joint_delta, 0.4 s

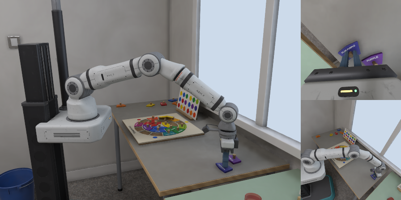R joints 19 67 58 0 55 -10, 728 -228 24, -1 0 -100, 14 99 0, 14. Torso joints 483. Base. Camera 482 -1238 575, -6 96 -26, 100 6 -2

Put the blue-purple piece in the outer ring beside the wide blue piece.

R499482514500504501487
